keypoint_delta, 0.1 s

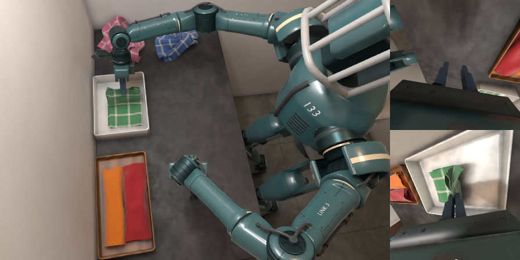R -210 977 605, -4 92 -39, -17 38 91, 4. L 44 920 278, 12 95 28, -99 12 0, 30. Camera 1063, 5 91 42, 100 -6 0

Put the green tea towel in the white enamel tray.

R500500500499502504501498495 L500500500
